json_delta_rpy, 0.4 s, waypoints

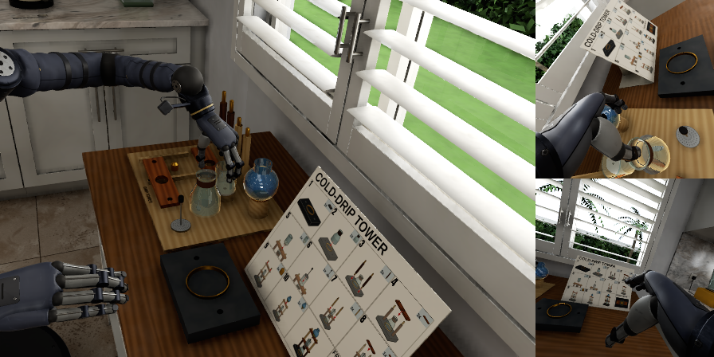R 579 -166 1040, 30 61 -73, 77 30 57, 96, tips 15 -12 123, 21 106 124, 4 106 125, -13 107 122, -28 104 102. L 540 392 915, 0 0 -100, -97 22 0, 75, tips 15 -2 124, 24 -92 126, 6 -92 125, -10 -40 66, -22 -40 59. Base. Camera 916 -548 1562, -21 81 -55, 94 31 10

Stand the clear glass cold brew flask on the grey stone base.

{"right": {"position": {"x": -0.4, "y": 0.1, "z": 0.2}}, "left": {"position": {"x": -36.6, "y": 23.1, "z": 0.3}, "rotation": {"roll": 0.2, "pitch": 0.1, "yaw": -7.2}, "thumb": {"thumb_x": -0.1, "thumb_y": 0.1, "thumb_z": 0.0}, "index": {"index_x": -0.1, "index_y": 0.1, "index_z": 0.0}, "middle": {"middle_x": 0.0, "middle_y": 0.6, "middle_z": 0.0}, "ring": {"ring_x": -0.1, "ring_y": 0.0, "ring_z": -0.2}, "little": {"little_x": 0.2, "little_y": 0.0, "little_z": 0.0}}, "base": {"forward": -0.1, "left": 0.0, "turn_left": 0.0}}
